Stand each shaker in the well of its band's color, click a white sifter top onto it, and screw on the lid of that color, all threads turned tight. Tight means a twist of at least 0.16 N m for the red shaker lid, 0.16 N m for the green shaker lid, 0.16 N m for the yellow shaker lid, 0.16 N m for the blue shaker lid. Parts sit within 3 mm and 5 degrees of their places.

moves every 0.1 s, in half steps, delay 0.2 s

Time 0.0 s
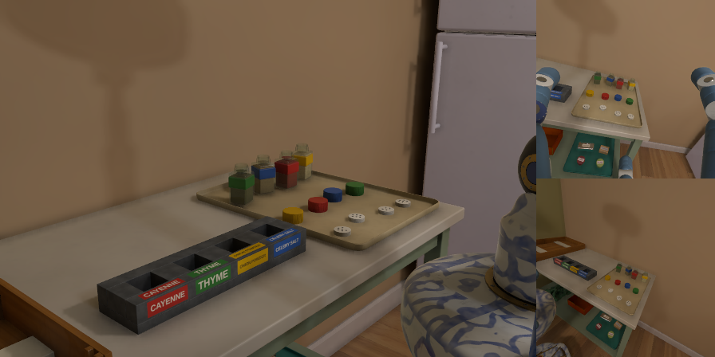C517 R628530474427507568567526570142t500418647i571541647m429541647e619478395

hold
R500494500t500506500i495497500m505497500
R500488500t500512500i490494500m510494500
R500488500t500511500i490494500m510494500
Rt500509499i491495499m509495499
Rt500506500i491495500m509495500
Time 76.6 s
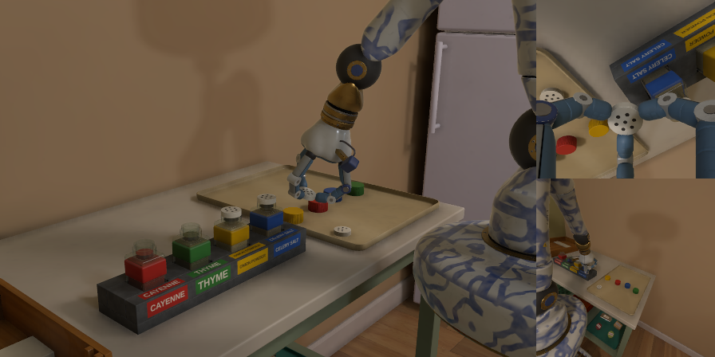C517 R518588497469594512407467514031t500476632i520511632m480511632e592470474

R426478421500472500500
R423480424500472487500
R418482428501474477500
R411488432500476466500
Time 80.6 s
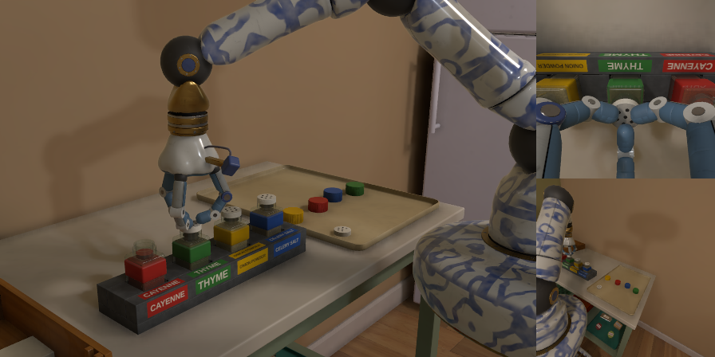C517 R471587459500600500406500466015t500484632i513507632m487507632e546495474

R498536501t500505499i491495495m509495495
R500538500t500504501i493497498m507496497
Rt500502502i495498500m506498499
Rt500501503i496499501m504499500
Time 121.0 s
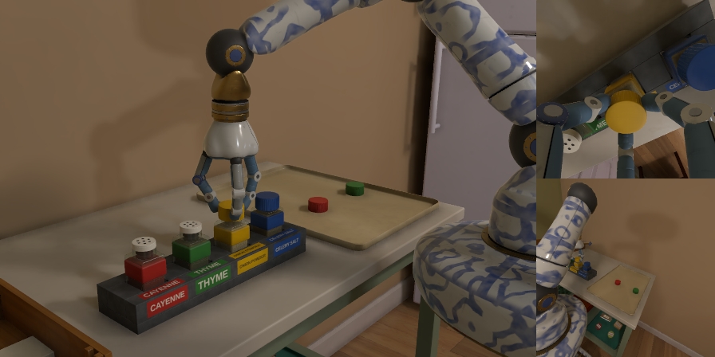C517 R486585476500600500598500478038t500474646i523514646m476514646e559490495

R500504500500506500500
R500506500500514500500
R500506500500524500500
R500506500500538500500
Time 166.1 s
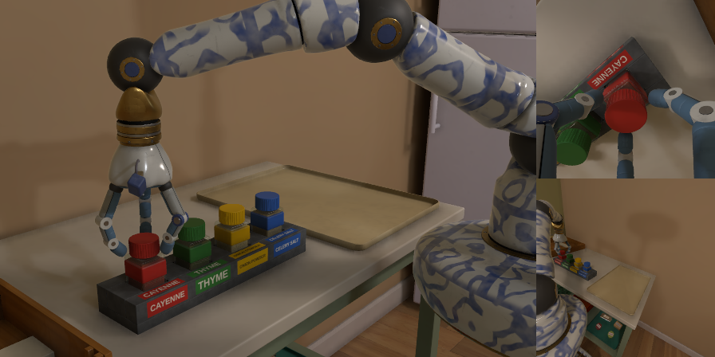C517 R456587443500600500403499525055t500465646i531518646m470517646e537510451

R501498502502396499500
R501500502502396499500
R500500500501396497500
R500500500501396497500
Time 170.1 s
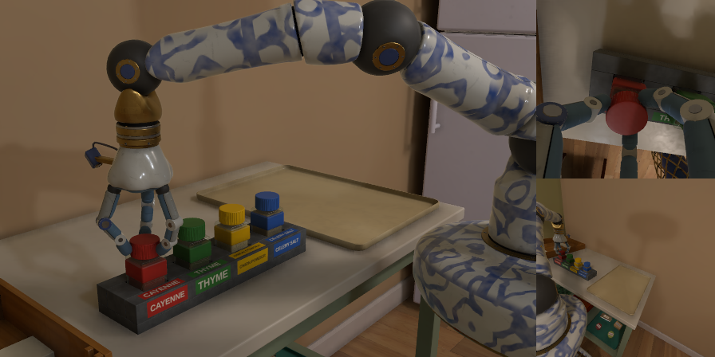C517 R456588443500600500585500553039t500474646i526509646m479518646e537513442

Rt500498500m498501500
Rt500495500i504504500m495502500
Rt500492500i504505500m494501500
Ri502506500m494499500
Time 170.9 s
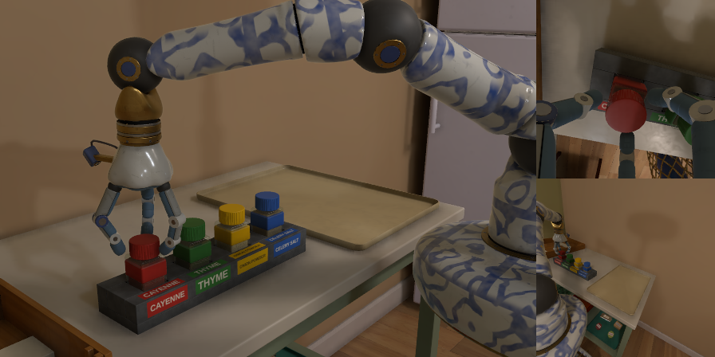C517 R456586443499600500583501556056t500464646i532517646m470519646e538512442

R530426507499472517500t500485500i513508500m486507500
R543428509502470518500i511507500
R547436508502472514500
R537452505501480510500m497502500
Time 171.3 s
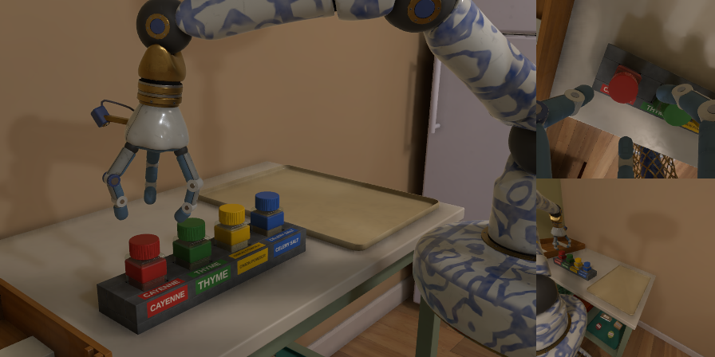C517 R461572444487599498570511570080t500451646i541523647m459524646e547499442

R522472503502488506500
R509488503
R502496499500498500500
R500500500
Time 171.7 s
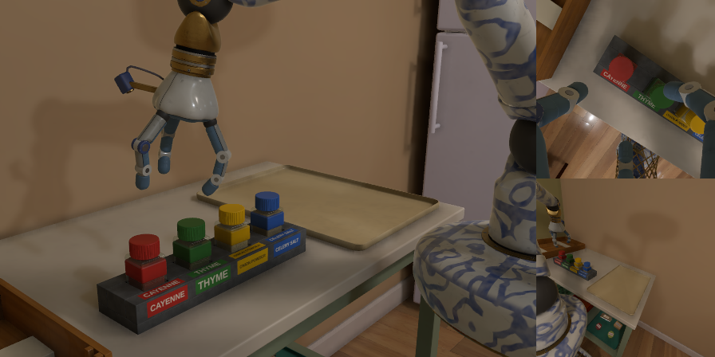C517 R467563445480598497559514579089t500448646i546526646m454527646e560487444

hold
hold
hold
hold
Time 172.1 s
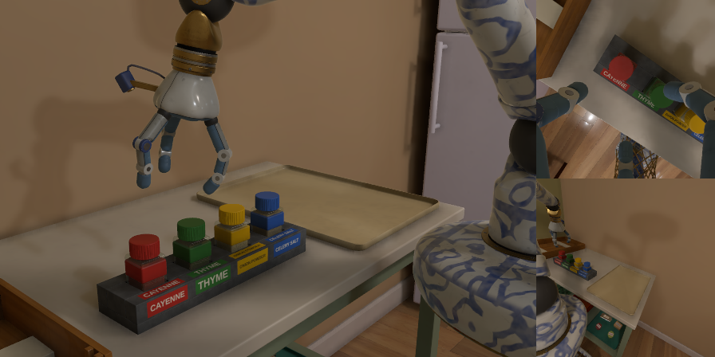C517 R467563445480598497559515580090t500448646i546526646m454527646e561486444

hold
hold
hold
hold
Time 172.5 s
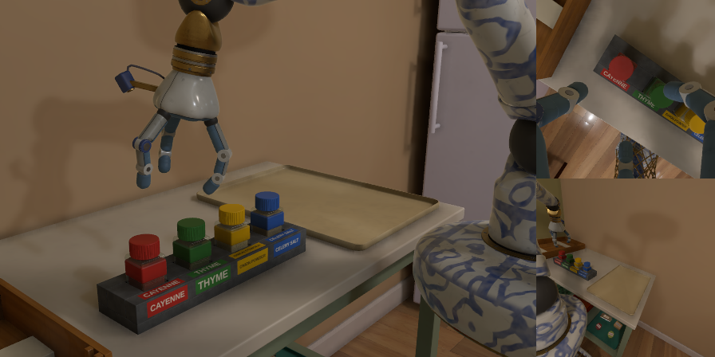C517 R467563445480598497559515580090t500448646i546526646m454527646e560486444

hold
hold
hold
hold
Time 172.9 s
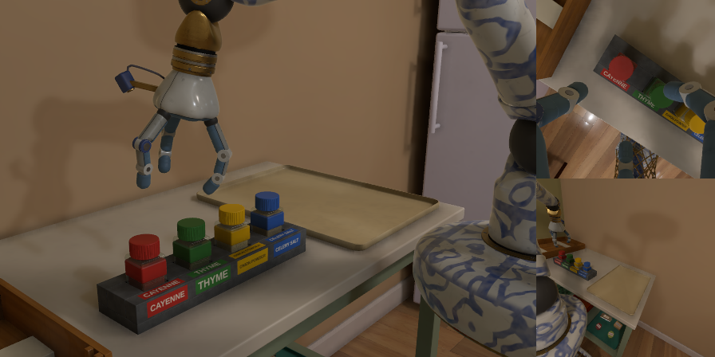C517 R467563445480598497559515580090t500448646i546526646m454527646e560486444

done
